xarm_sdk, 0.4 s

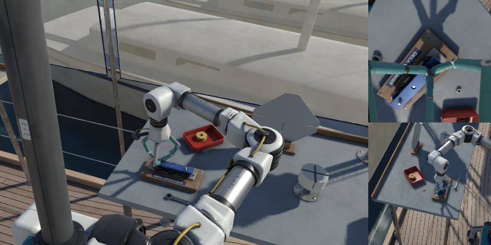R 540 -5 30, 0 0 -100, 99 17 0, 10, tips 0 -12 167, 10 5 167, -10 6 167. Camera -216 -291 855, 77 20 -61, 28 -96 4
arm.set_servo_cartesian([539.8, -4.8, 29.8, -179.9, -0.3, 99.7])
arm.set_gripper_position(47)
arm.move_thumb(0.0, -11.5, 166.8)
arm.move_index(9.8, 5.0, 166.9)
arm.move_middle(-9.6, 5.9, 166.8)

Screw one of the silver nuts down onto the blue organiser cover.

arm.set_servo_cartesian([540.0, -4.8, 30.7, -179.8, -0.2, 40.2])
arm.set_gripper_position(0)
arm.move_thumb(0.0, -6.8, 164.7)
arm.move_index(4.8, 3.2, 164.2)
arm.move_middle(-4.7, 2.9, 164.0)
